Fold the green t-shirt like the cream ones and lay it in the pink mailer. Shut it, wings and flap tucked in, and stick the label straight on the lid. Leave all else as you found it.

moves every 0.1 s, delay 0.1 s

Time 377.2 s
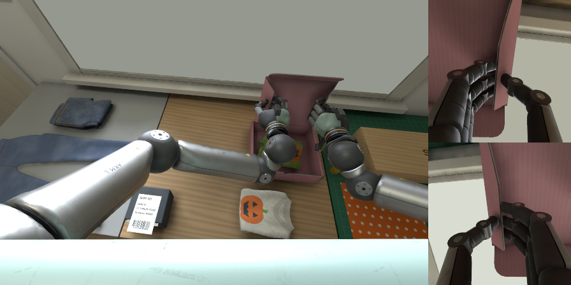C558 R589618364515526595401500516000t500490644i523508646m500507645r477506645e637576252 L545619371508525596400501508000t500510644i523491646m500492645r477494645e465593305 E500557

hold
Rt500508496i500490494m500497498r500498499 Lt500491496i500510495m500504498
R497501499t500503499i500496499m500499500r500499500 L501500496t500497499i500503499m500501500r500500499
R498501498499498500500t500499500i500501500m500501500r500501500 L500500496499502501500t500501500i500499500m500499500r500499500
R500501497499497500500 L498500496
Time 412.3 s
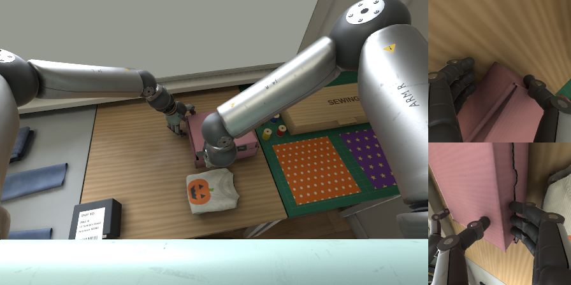C558 R496648337489587548520549415029t500476644i523522646m500523646r477524646e557537323 L468662382526592529561461569074t500547645i523455647m500455647r477455647e407551316 E500557

R501501496488500498500t500499500i500501500m500501500r500502500
R501502497490500498500
R501502498492500498500t500501500r500501500
R501503498494500499500t500501500 Lt500501500
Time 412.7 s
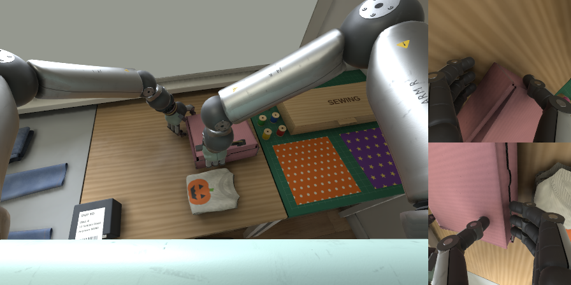C558 R496649336493594533521534408030t500475644i523523646m500523646r477524646e560535323 L468662382526592529561461568073t500546645i523455647m500455647r477455647e406551316 E500557

R501503498495500499500t500501500i500501500m500501500
R501503497
R501504498498500500500t500500499r500501500
R501504498498500500500e498500500
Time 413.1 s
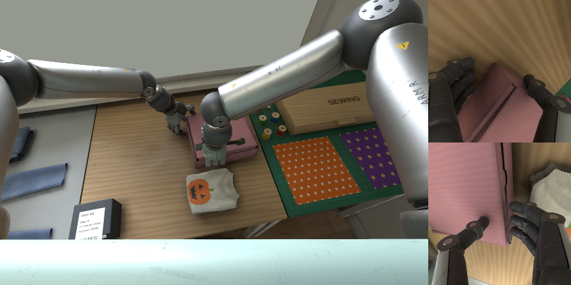C558 R496650335494596527522528406032t500475645i523524646m500524646r477524646e560536323 L468662382526592529561461568074t500547645i523455647m500455647r477455647e406551316 E500557

R501504499e498500500
R501504499t500501500e500503500
R501504498499500500500t500501500
hold
